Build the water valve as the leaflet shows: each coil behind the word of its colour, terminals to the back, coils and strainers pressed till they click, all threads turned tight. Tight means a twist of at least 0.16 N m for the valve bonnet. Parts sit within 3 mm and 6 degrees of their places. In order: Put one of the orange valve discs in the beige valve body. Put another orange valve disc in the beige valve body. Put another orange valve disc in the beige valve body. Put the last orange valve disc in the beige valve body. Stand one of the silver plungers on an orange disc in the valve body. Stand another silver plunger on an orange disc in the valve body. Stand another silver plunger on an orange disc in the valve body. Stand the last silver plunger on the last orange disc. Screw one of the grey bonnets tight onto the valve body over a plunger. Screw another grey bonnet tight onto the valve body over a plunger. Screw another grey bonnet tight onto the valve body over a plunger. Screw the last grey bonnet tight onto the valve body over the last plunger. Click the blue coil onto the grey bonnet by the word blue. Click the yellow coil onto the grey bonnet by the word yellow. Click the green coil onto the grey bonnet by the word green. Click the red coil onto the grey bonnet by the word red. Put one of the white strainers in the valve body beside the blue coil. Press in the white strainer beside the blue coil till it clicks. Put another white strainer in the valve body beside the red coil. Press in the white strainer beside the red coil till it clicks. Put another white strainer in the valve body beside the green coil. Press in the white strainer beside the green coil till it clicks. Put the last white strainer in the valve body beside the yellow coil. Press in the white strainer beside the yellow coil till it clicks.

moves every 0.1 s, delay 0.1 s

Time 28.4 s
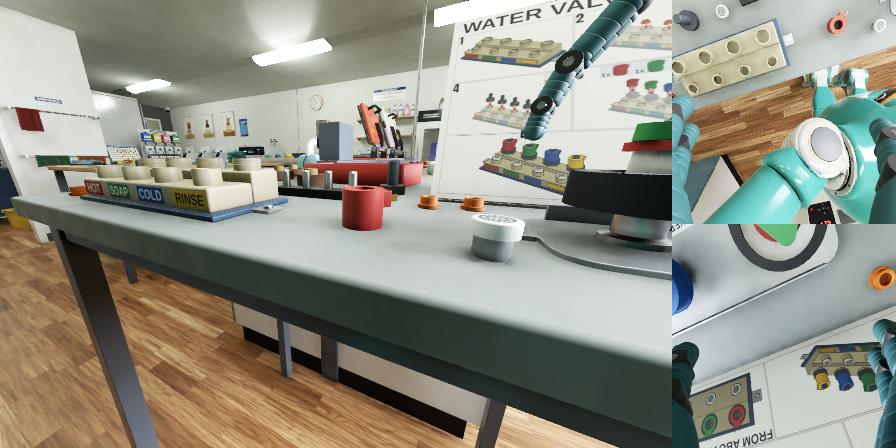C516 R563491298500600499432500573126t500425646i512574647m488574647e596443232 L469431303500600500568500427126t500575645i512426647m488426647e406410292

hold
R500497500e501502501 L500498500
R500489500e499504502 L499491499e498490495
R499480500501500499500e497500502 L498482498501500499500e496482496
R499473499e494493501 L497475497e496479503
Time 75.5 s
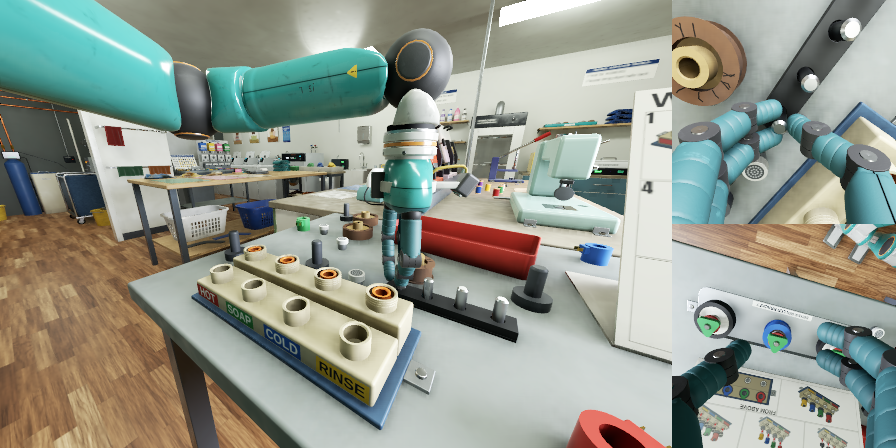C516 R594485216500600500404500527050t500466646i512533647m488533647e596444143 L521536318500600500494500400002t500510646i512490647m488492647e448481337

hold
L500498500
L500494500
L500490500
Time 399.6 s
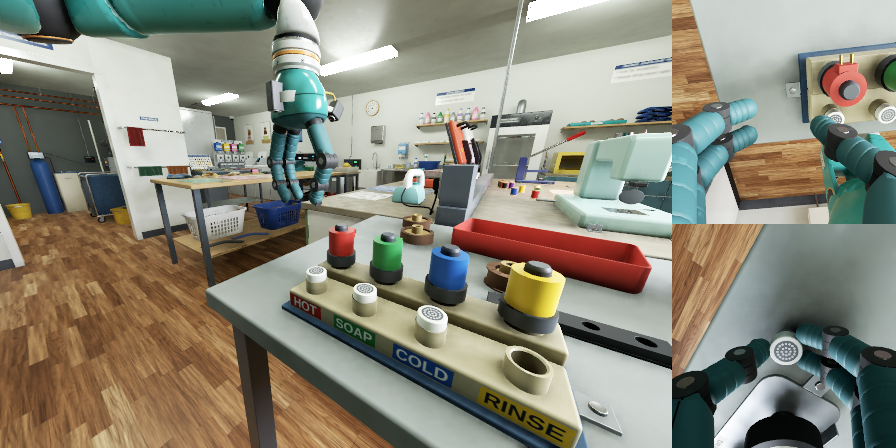C516 R583540243500600500498500600018t500482646i512517646m488517647e599442182 L487511331500600499570500429040t500529646i512472647m488472647e412454329

R500500500t500506498i500496499m500497499
R500495500
R500489500500499500500
R498481500500497500500i500495499m500496499
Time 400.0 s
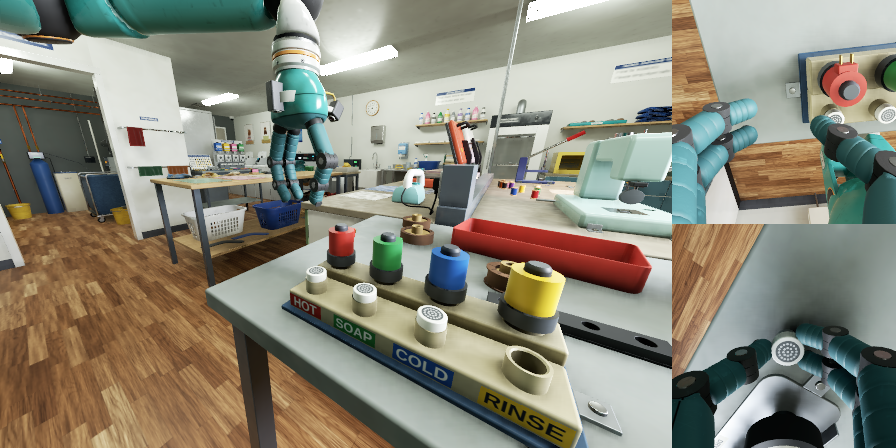C516 R583539243500600500498500600017t500484645i512517646m488518646e598441181 L487511331500600499570500429040t500529646i512472647m488472647e412454329

R495473501500494500500e495485494
R486466504500490500500e492481498
R475465508500488500500
R462474512500487500500i500495498
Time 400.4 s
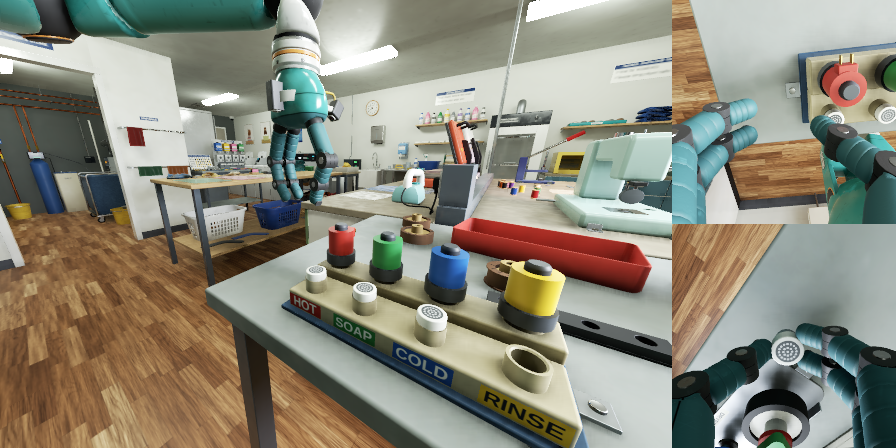C516 R582530243500600500491500600017t500483645i512517647m488517646e596435179 L487510331500600499570500429040t500529646i512472647m488472647e412454329

R452486516499487500500m500495498
R449494522499488500500t500506498e485491539
R451498528500488500500e482494545
R454500535501487500500m500496499e480498547
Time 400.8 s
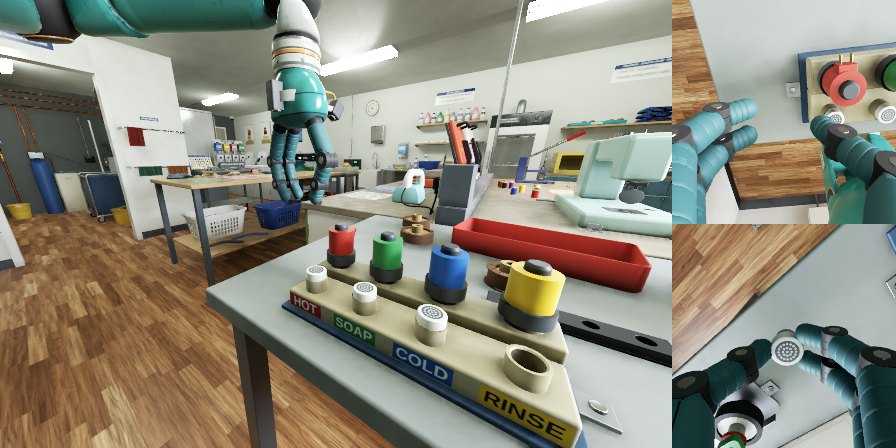C516 R562520251500600499470501595016t500483645i512516646m488517646e591430190 L487511331500600499570500429040t500529646i512472647m488472647e412454329

R459502539500487501500e479505548
R465499542500487501500e477506544
R469500541500487500500t500507498i500494499m500495499
R475501535501488500500i500494498
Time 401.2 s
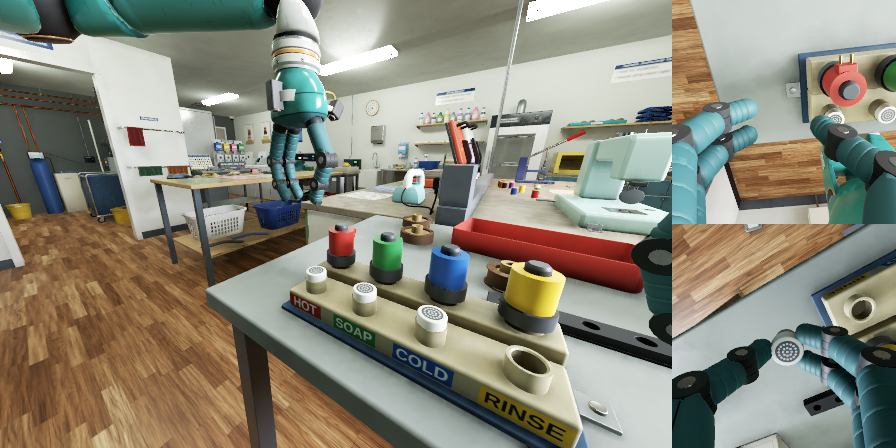C516 R546520265500600499454501589016t500483645i512517646m488517646e582431211 L487510331500600500570500429040t500529646i512472647m488472647e412454329

R482500528501488500500
R489500520500489500500m500495498
R493500513500492500500
R497500506501496500500
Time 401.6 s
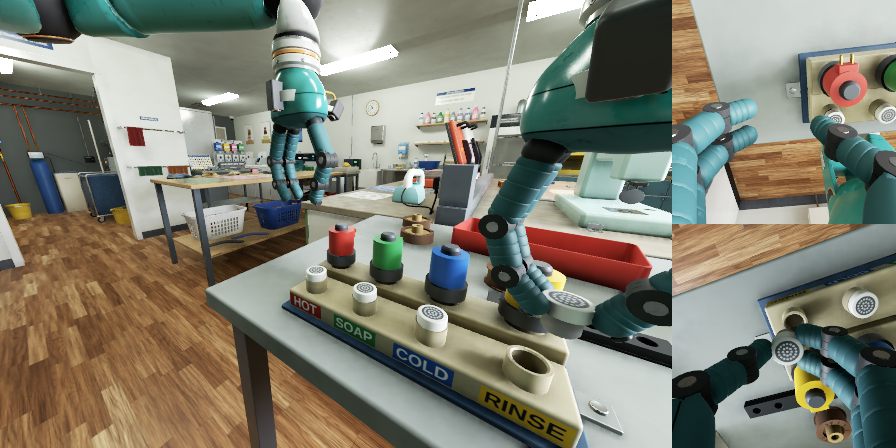C516 R536520279500600499438501579016t500483645i512516647m488517646e575436223 L487510331500600500570500429040t500529646i512472647m488472647e412454329

hold
hold
hold
hold
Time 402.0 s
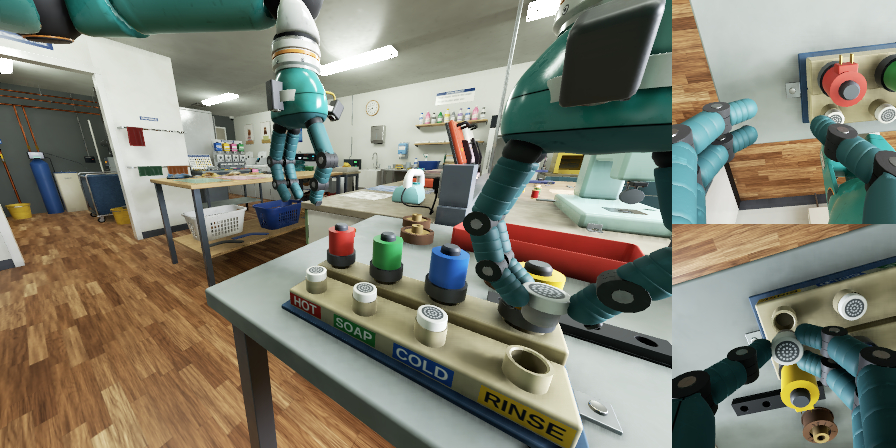C516 R535520282500600500434500575016t500483645i512516646m488517646e574436224 L487510331500600499570500429040t500529646i512472647m488472647e412454329

R500506499
R499513497
R499516498e499505503
R500514499e499504504
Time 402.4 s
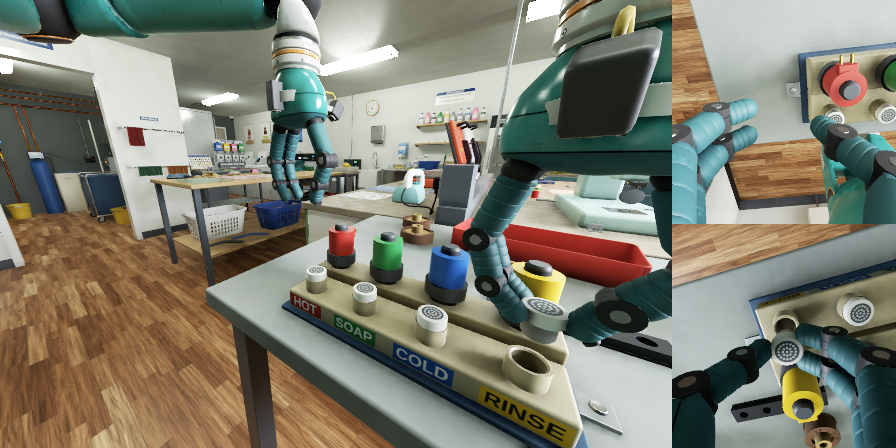C516 R534524281500600500434500575016t500483645i512516646m488517646e574437224 L487511331500600499570500429040t500529646i512472647m488472647e412454329

R500510500e500504503
R499509500e500505503
R500504500e499502501
R500506499e500503501
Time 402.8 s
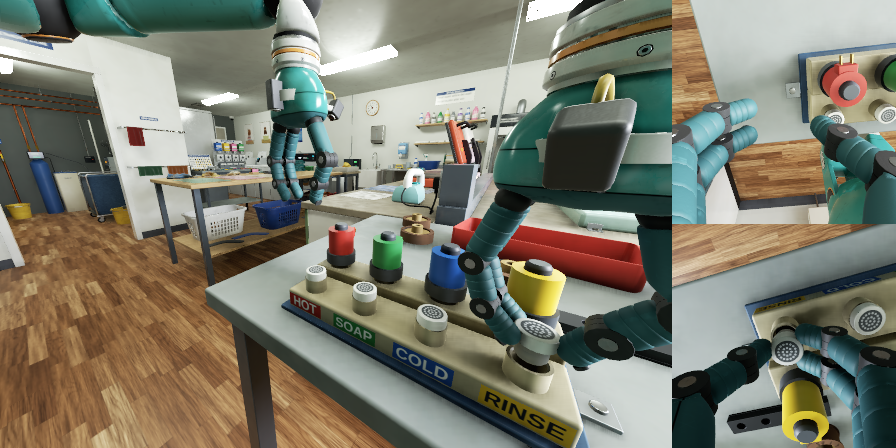C516 R534528281500600500434500575016t500483645i512516646m488517646e574439225 L487510331500600500570500429040t500529646i512472647m488472647e412454329

R500507500e501503501
R500506500
R500505500
R500503500
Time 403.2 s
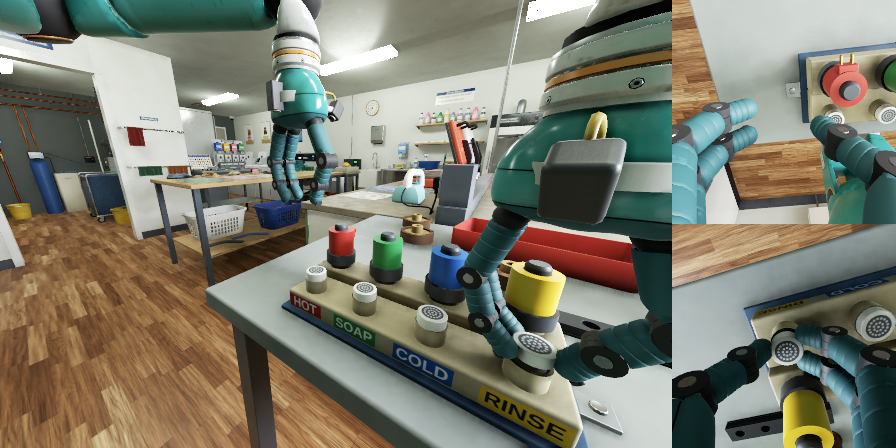C516 R534530281500600500434500575016t500483645i512516646m488517646e574440226 L487511331500600499570500429040t500529646i512472647m488472647e412454329

R500502500
hold
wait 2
Rt500504498i500497499m500498499
Rt500499500i500499500m500499500
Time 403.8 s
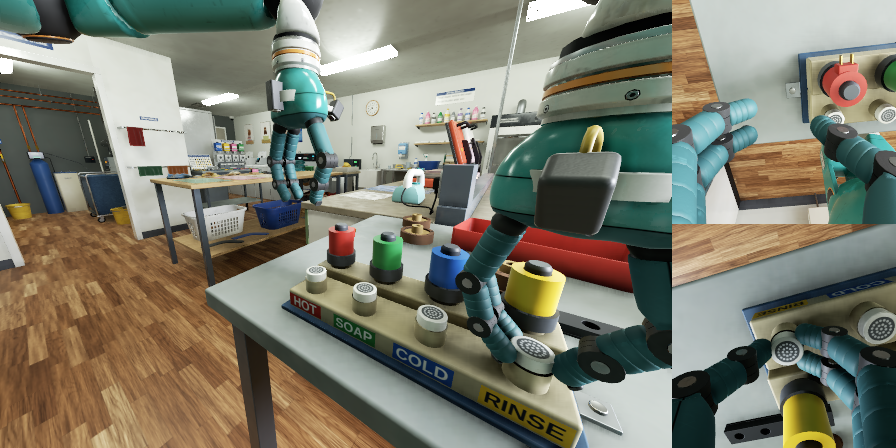C516 R534531281500600500434500575016t500483645i512516646m488517646e574441226 L487510331500600499570500429040t500529646i512472647m488472647e412454329

Rt500498500i500501500m500501500
Rt500497500i500503500m500503500
Rt500497500i500504500m500504500
hold
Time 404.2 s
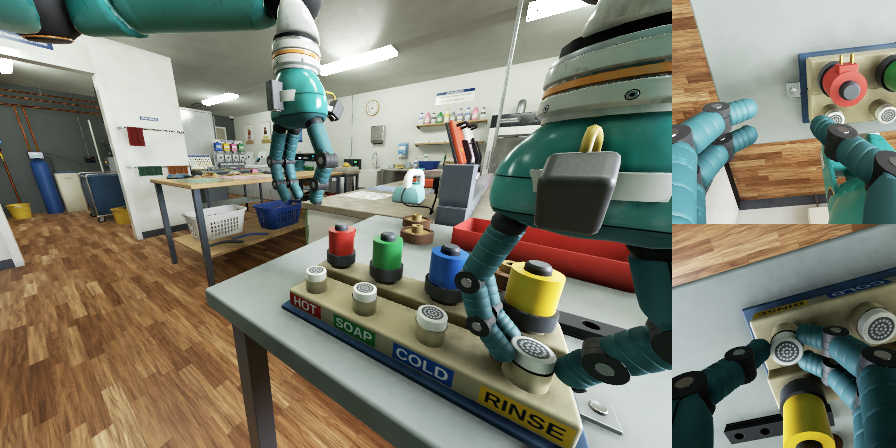C516 R534531281500600500434500575020t500481646i512518647m488518646e574441226 L487510331500600499570500429040t500529646i512472647m488472647e412454329

Rt500498500m500501500
hold
R500496500
R501491500
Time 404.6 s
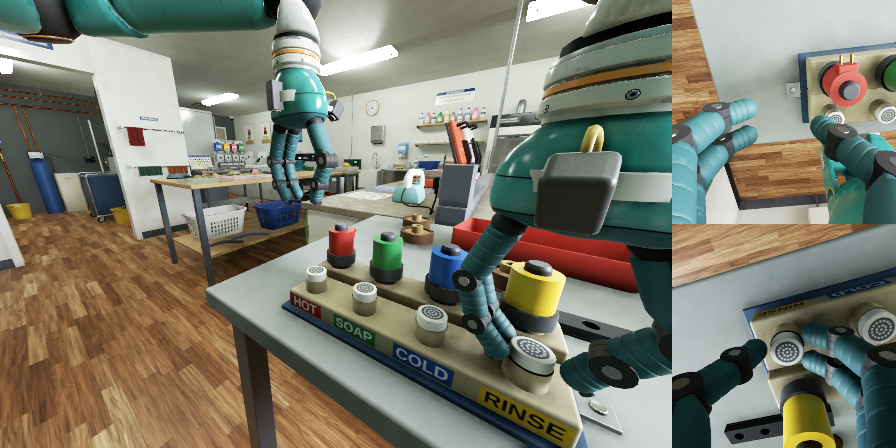C516 R534531281500600500434500575026t500478646i512521647m488521646e574441226 L487510331500600499570500429040t500529646i512472647m488472647e412454329

R501488500
R501490499
R500494499
hold
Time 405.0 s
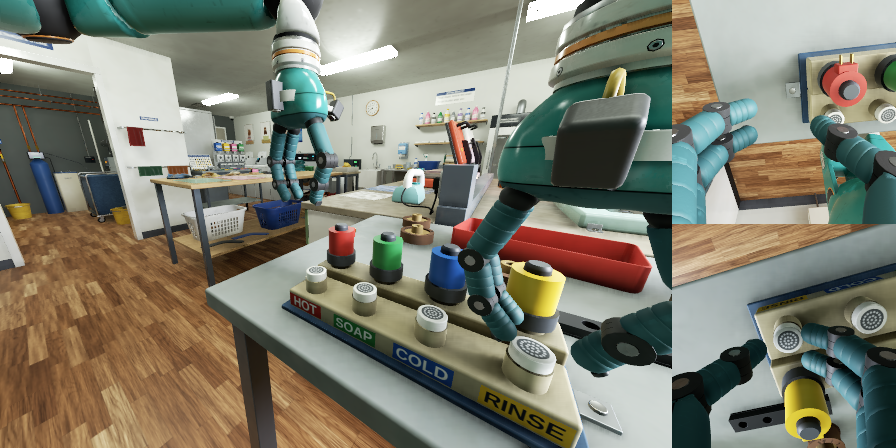C516 R535527281500600500434500575026t500478646i512521647m488521646e575439225 L487510331500600499570500429040t500529646i512472647m488472647e412454329

hold
Rt500504500i500495500m500496500
Rt500505500
Rt500505500i500495500m500496500
Rt500505500i500494500m500496500
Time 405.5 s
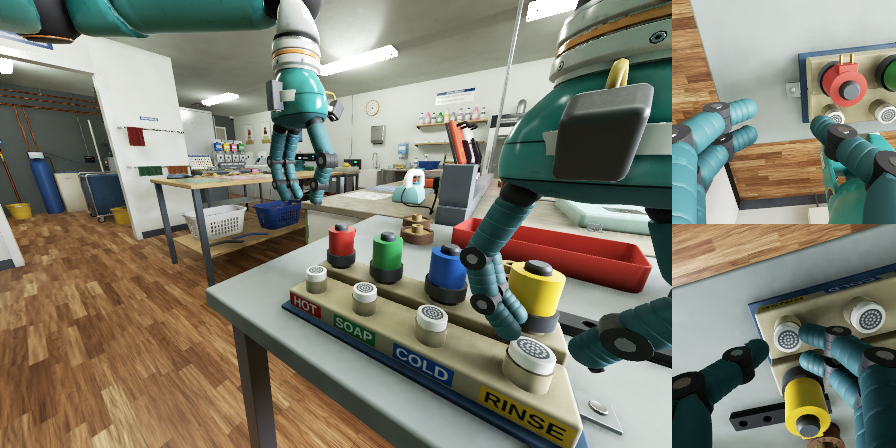C516 R535526281500600500434500575020t500481646i512518647m488519646e575439225 L487510331500600499570500429040t500529646i512472647m488472647e412454329

Rt500505500i500495500m500496500
Rt500505500i500494500m500496500
Rt500505500i500494500m500496500
Rt500505500i500494500m500496500
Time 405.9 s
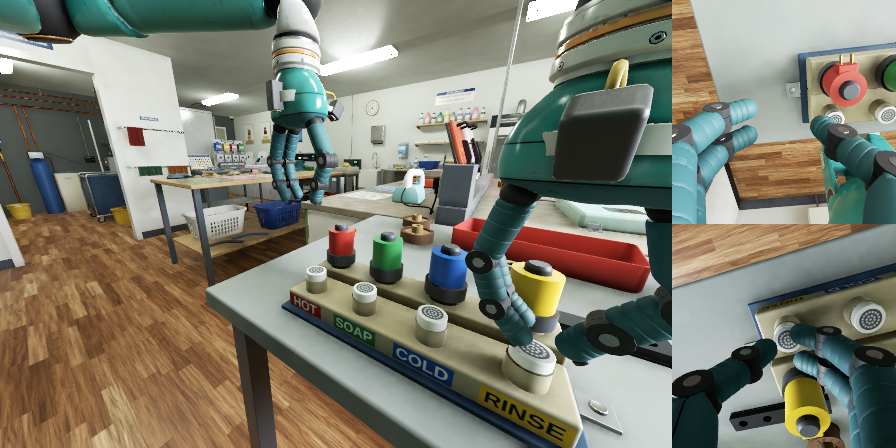C516 R535526281500600500434500575009t500487646i512512647m488514646e575439225 L487510331500600499570500429040t500529646i512472647m488472647e412454329

Rt500505500i500494500m500495500
Rt500505500m500495500
Rm500495500
R500502500m500495500
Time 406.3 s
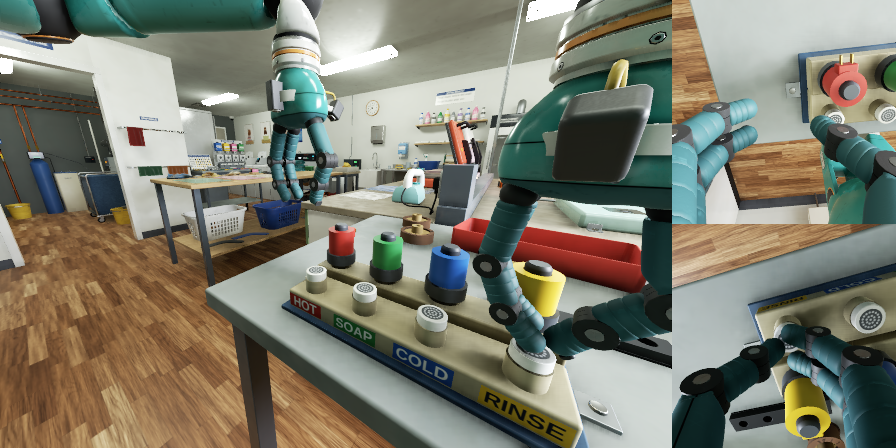C516 R535526281500600500434500575000t500493646i512506647m488509647e575439225 L487510331500600499570500429040t500529646i512472647m488472647e412454329

R500505500t500504498i500496498m500498499
R500506500t500510495i500491496m500494497
R501505500t500517491i500486493m500489494
R501505500t500520488i500483491m500485492
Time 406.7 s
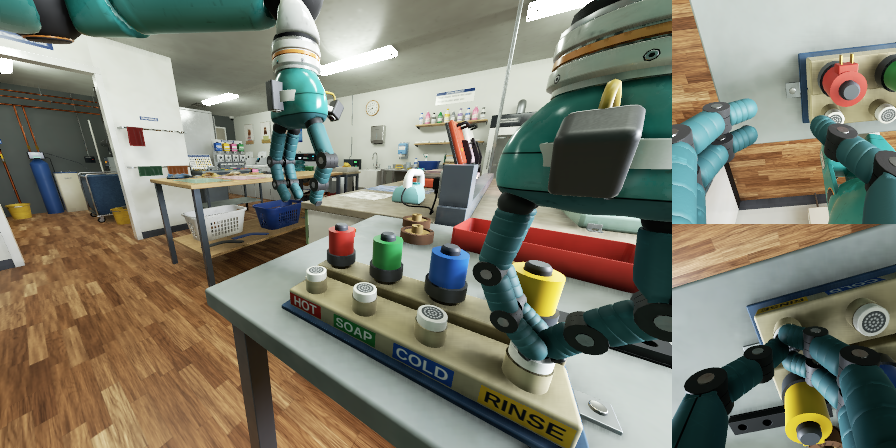C516 R535528281500600500434500575000t500496645i512504646m488505646e575440225 L487510331500600499570500429040t500529646i512472647m488472647e412454329

R501507499t500523485i500481490m500483491
R500509499
R501510499
R501512499
